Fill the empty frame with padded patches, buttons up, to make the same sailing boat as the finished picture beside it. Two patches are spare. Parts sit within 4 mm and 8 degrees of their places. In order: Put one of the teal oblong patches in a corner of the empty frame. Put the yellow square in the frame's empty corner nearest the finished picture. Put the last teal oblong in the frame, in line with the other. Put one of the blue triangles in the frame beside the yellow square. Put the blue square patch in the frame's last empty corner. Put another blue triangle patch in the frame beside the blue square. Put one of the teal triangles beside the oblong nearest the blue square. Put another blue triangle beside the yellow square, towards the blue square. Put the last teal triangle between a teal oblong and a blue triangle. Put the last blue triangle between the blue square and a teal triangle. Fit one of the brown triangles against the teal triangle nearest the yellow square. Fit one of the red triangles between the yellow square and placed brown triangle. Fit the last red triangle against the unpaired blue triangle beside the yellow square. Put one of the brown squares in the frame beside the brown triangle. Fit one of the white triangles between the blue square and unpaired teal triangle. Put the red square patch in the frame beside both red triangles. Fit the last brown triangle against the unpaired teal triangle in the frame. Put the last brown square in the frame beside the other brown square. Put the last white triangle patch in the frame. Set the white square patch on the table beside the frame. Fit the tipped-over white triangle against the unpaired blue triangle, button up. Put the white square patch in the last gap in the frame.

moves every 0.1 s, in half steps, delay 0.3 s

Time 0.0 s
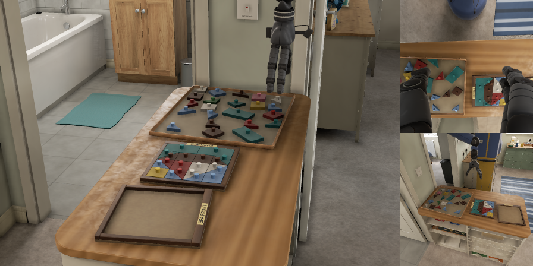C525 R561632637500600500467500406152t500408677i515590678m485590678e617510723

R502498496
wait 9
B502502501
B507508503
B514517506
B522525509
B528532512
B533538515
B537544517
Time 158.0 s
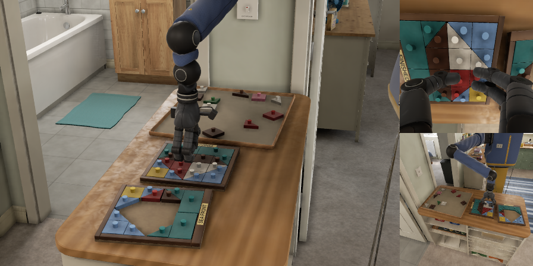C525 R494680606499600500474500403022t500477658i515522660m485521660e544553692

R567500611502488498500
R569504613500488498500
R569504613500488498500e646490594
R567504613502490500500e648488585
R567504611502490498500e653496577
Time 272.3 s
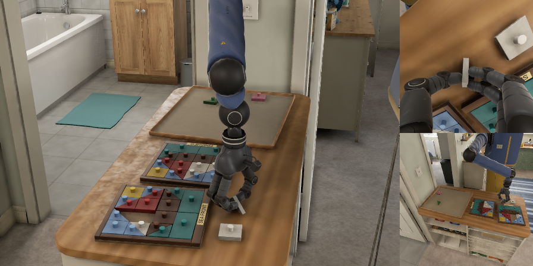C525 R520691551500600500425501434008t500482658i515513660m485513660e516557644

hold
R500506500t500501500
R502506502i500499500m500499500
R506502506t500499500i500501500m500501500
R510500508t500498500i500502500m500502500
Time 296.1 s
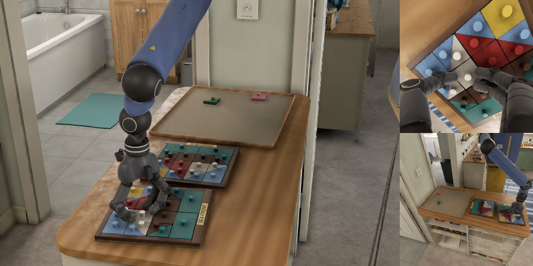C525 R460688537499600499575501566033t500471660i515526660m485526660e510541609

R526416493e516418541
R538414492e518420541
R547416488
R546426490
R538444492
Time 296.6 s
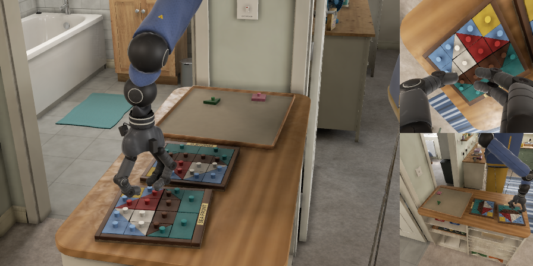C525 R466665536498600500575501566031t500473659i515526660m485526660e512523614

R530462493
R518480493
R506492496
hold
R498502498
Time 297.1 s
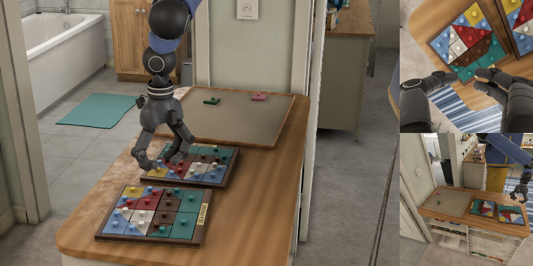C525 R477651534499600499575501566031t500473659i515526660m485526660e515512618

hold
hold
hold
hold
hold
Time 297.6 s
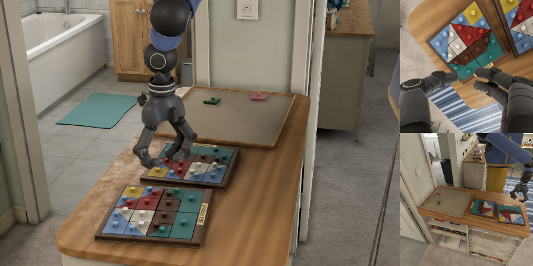C525 R477650534499600499575501566031t500473659i515526660m485526660e516512618

hold
hold
hold
hold
hold
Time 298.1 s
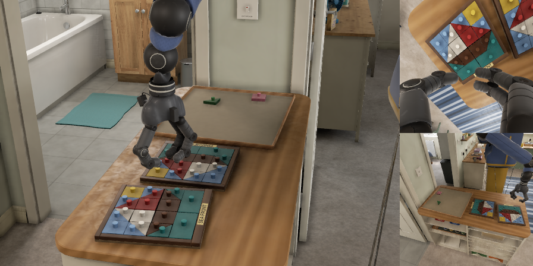C525 R477650534499600499575501566031t500473659i515526660m485526660e516512618

done
